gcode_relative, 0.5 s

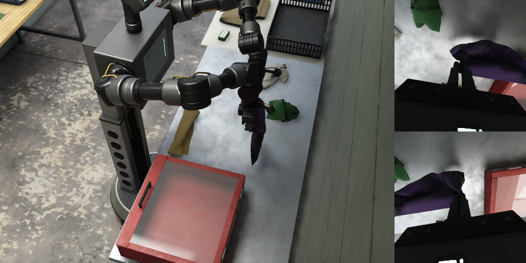R 577 -93 266, 6 2 -100, 14 -99 -1, 3. L 553 85 266, 5 1 -100, 9 -100 -1, 9. Base. Camera 798 -1168 1545, -25 59 -77, 93 36 -3

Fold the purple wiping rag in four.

T1 G91 G1 X-19.0 Y-1.0 Z29.7 A-0.9 B2.5 C-5.4 S1.0
T2 G91 G1 X-4.5 Y3.8 Z29.9 A-0.6 B2.6 C-2.7 S7.4
